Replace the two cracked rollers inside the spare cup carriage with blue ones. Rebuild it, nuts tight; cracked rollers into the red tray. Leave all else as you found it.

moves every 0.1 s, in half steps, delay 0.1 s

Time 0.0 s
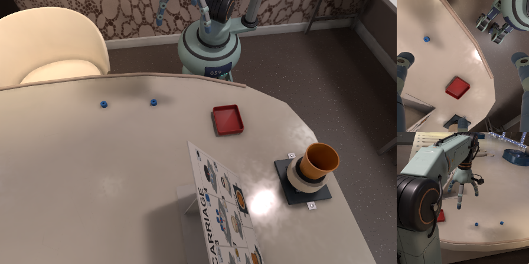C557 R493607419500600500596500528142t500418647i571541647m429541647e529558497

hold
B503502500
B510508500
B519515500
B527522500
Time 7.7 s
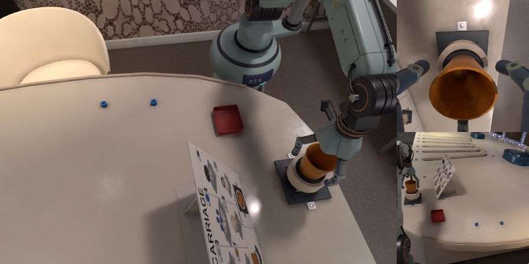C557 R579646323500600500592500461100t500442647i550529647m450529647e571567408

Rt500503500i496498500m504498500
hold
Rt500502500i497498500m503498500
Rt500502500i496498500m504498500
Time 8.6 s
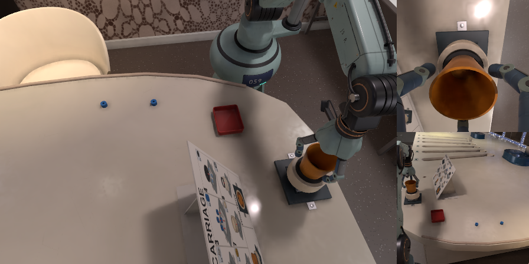C557 R579646323500600500592500461081t500449647i541524647m459524647e571567408

Rt500505500i496497500m504497500
Rt500505500i495497500m505497500
Rt500505500i500500499m500500499
Rt500501499i498500499m502500499
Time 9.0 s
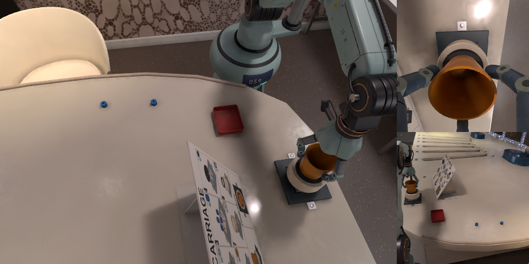C557 R579646323500600500592500461073t500455647i538522647m462522647e571567408

Rt500504499i493497499m507497499
Rt500507499i488493498m512493498
Rt500509498i486492497m514492497
Rm513493497
hold
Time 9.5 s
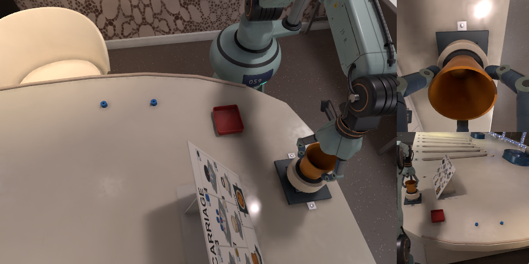C557 R579646323500600500592500461070t500456646i538521646m463521646e571567408

hold
hold
R500480500
R498462501
R486458503
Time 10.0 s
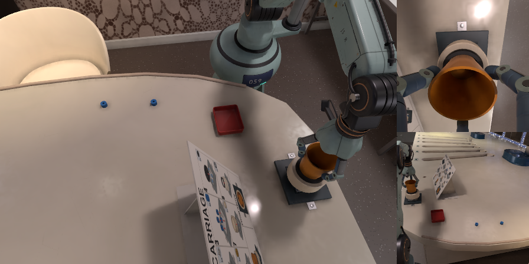C557 R579645323500600500592500461070t500456646i538521646m463521646e571567408

R469462507
R442470515
R420482521
R409490525
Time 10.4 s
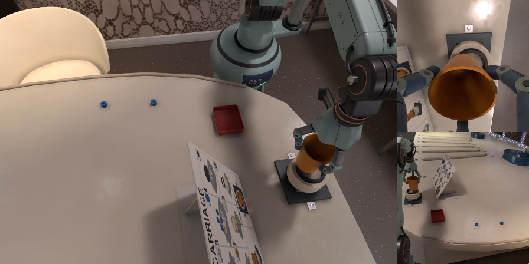C557 R572637325500600499592500461070t500456646i538521646m463521646e568563411

R405496527
R403502525
R403506525
R403508525
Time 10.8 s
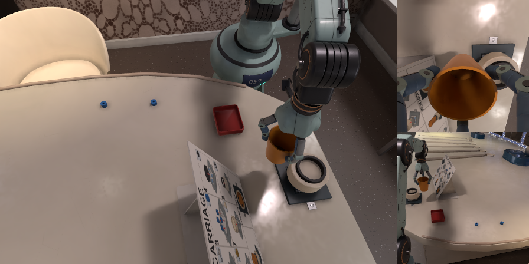C557 R549636331501600499592499461070t500456646i538521646m463521646e558558417

R405512525
R405516525
R406516524
R406520524
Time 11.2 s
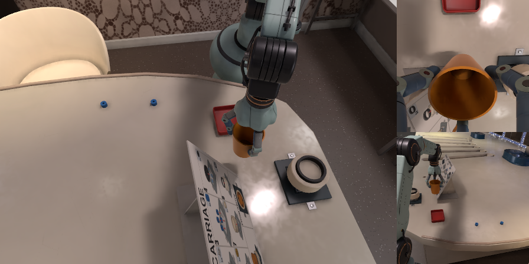C557 R528639337501600499592499461070t500456646i538521646m463521646e550557419

R406524524
R408528523
R408534523
R413540524
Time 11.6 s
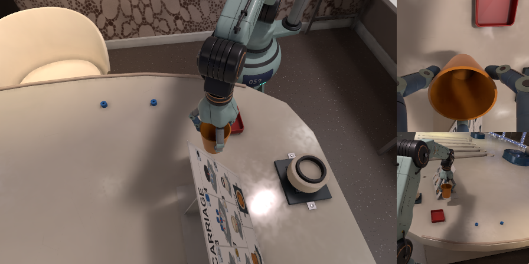C557 R509644342501600500592499461070t500456646i538521646m463521646e543559419

R418548522
R434556518
R454560513
R475548507
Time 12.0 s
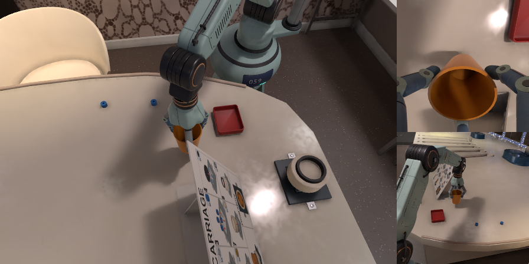C557 R491656348501600500592499461070t500456646i538521646m463521646e533564417

R490534502
R498524501
R502516499
R502508499
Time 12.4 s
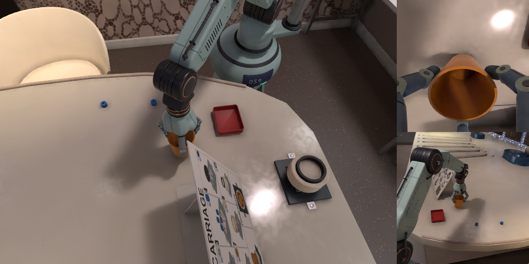C557 R488663348500600500592499461070t500456646i538521646m463521646e532566415

Rt500506499i490495498m510496498
Rt500502500i497498500m503499500
R500502500t500499500i501501500m499501500
Rt500497500i503502500m497502500
Rt500495500i504502500m496502500
Rt500487500i512507500m488507500
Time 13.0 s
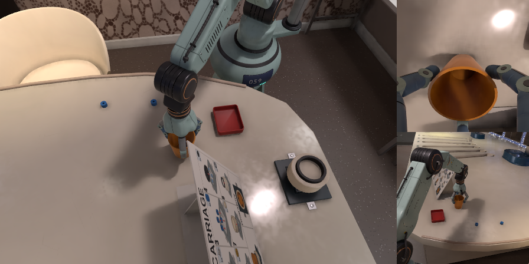C557 R488664348500600500592500461075t500454646i540522647m461522646e532566415

Rt500490500i510506500m490506500
Rt500494500i506504500m493504500
hold
hold
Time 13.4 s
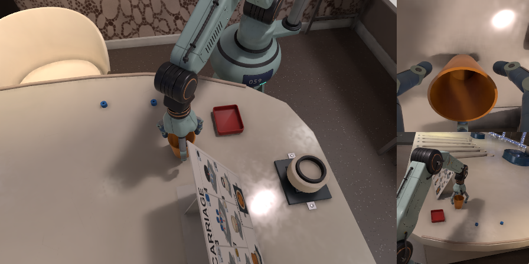C557 R488664348500600500592500461097t500443646i549528647m451528647e532566415

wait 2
R500480500
R500458500
R501446502
R507444502t500494500i505503500m495503500
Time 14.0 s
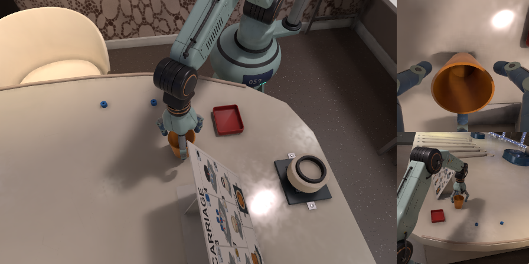C557 R489658348500600499592500461097t500443646i549528647m451528647e533564417

R532446501t500487500i511507500m489507500
R563448502m490506500
R588458502t500493500
R601472497
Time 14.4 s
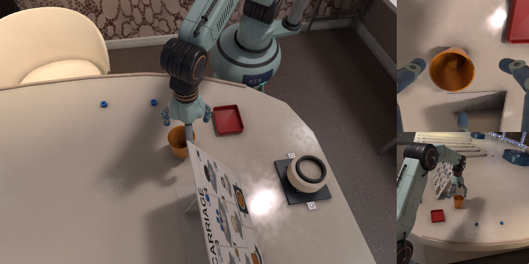C557 R498647348500600499592500460120t500431646i559534647m441534647e541557422

R605482491
R607488488
R603494485
R602496481
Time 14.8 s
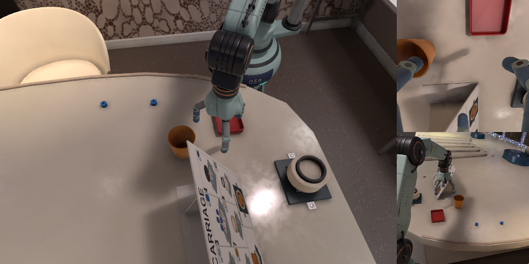C557 R521643346499600499592500461122t500430646i560535647m440534647e551553424

R604500474
R605502472
R601506469
R598508466
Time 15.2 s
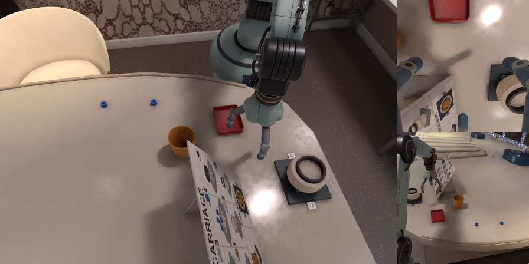C557 R544643340499600500592500460122t500430646i560535647m440534647e559554422

R599512461
R598514459
R596518454
R589522452
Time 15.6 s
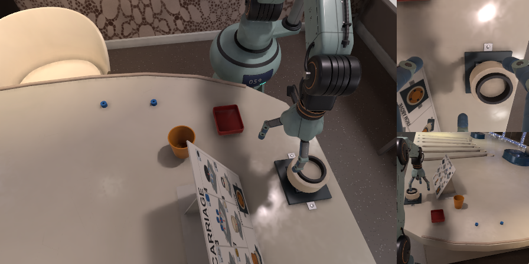C557 R566646331500600500592500460123t500430646i560535647m440534647e566561414

R570528459
R546528470
R522518485
hold
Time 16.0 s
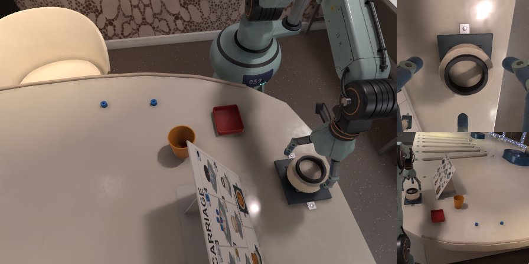C557 R579651323500600500592500461123t500430646i560535647m440534647e571568407

hold
hold
hold
hold
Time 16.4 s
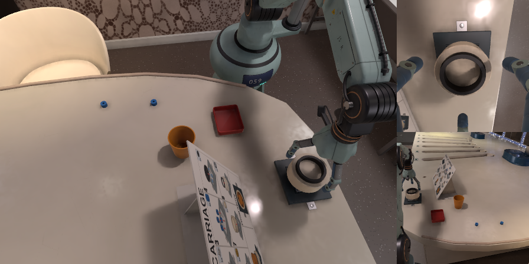C557 R579652323500600500592500461123t500430646i560535647m440534647e571568407

R500522500
R498546501
R500552500
R500544500
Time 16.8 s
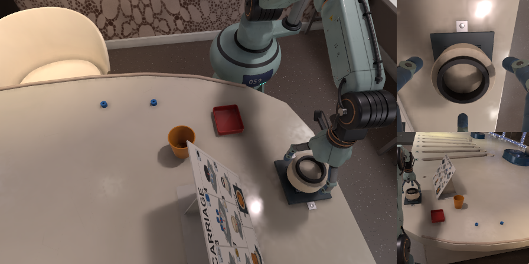C557 R579659323500600500592500461123t500430646i560535647m440534647e571570405

R500536500
R500526500
R500514500
hold
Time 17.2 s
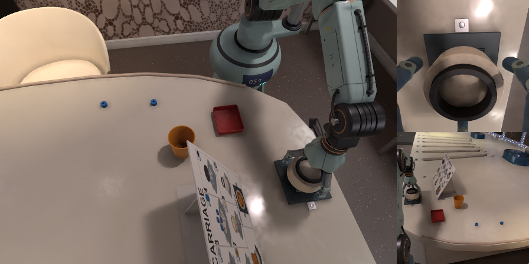C557 R579665323500600500592500461123t500430646i560535647m440534647e571571404

hold
Rt500507500i496497500m504498500
hold
Rm504498500
Ri496498500m504498500
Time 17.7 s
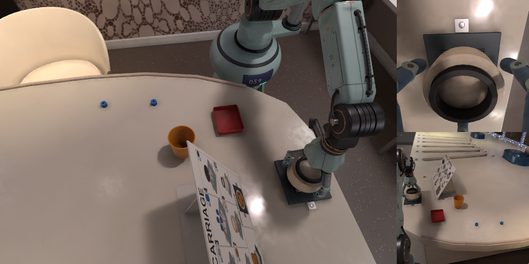C557 R579665323500600500592500461112t500437646i556532647m444532647e571571404

Ri496498500m504498500
Rt500501500i496498500m504498500
Rt500502500i496498500m504498500
Rt500503500i496498500m504498500
Rt500504500i496498500m504497500
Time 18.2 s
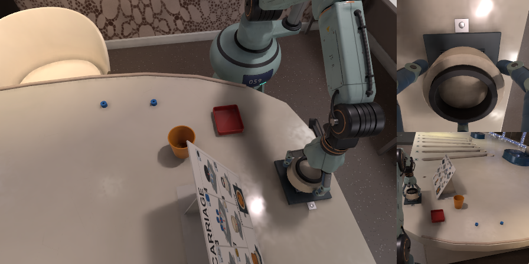C557 R579665323500600500592500461104t500439646i552530647m448530647e571571404

Rt500504500i501500500m499500500
Rt500503500i501500500m499500500
Ri494497500m506497500
Rt500509501i485491500m515492500
Rt500516500i477487498m523487498
Rt500517499i476487497m524487497
Rt500517499m523487498
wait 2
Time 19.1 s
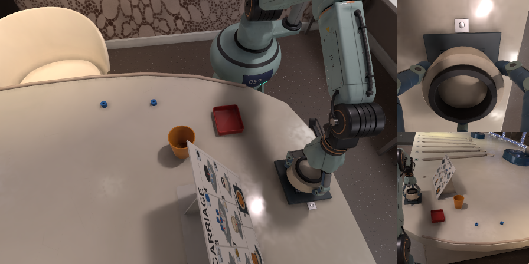C557 R579665323500600500592500461099t500443647i550528646m450528647e571571404

R500480500i477487498
R501460502
R498450505
R495450515
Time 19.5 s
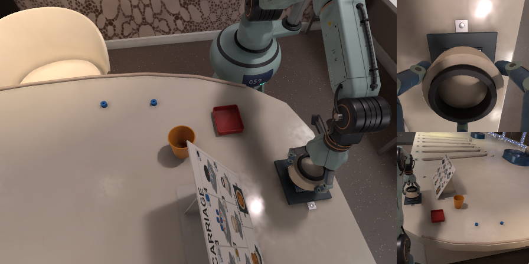C557 R579660323500600500592500461099t500443647i550528647m450528647e571570405

R490458542
R485468569
R481480588
R481494592
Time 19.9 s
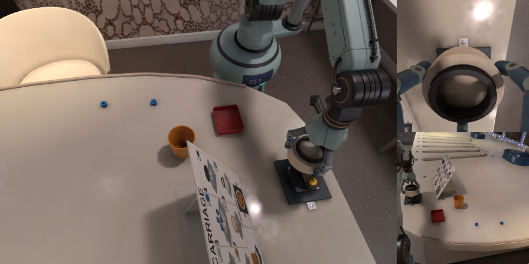C557 R576651337500600499592499461099t500443647i550528647m450528647e569557418

R481508592
R480520591
R482536583
R483550575
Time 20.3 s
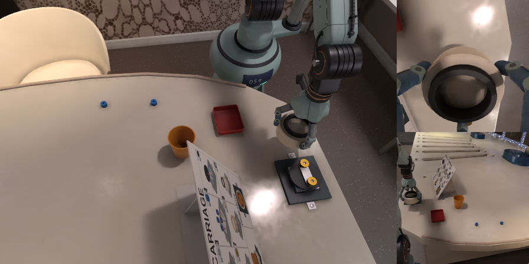C557 R572656357500600499592499461099t500443647i550528647m450528647e568548432

R487562556
R492570537
R496558518
R498540507
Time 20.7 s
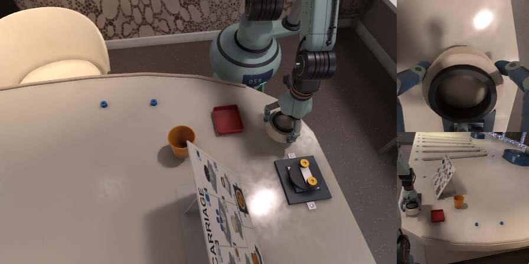C557 R571670366500600499592500461099t500443647i550528647m450528647e567549431

R499526503
R500516500
R500508500
R500504500t500513499i483490499m517490499
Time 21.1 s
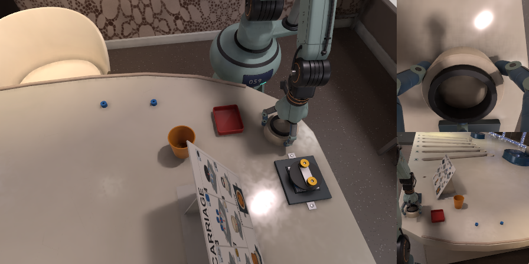C557 R570674366500600499592500461099t500443647i550528646m450528647e568550428

Rt500504500i494497500m506497500
Rt500499500i501500500m499501500
Rt500497500i503502500m497502500
Rt500495500i504502500m496502500
Rt500491500i508505500m492505500
Rt500493500i506504500m495504500
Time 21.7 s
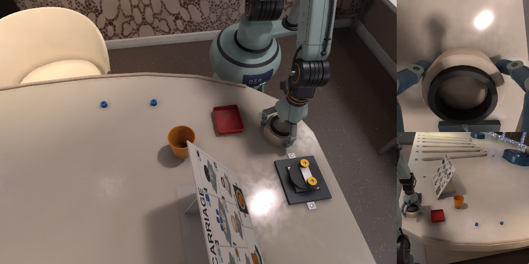C557 R570674366500600500592500461106t500439647i553530646m447530647e568550428

Ri503503500
Ri500501500
hold
hold
Rt500501500
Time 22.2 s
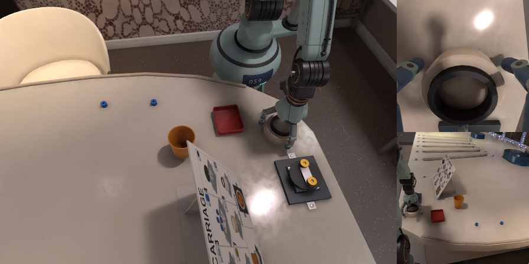C557 R570674366500600500592500461118t500433647i558534647m442534647e568550428

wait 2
R500482500
R500462500
R501452502
R500452500500502500500
